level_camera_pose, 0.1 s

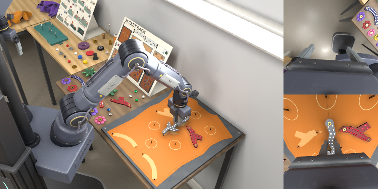R 172 1038 940, 0 100 0, 59 0 -81, 20. L -667 827 1230, 0 100 0, 96 0 -29, 110. Base. Camera 1086, 0 68 74, 100 0 0
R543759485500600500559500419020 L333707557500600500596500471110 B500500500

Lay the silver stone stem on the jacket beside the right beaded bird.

R543761485500600500560500420000
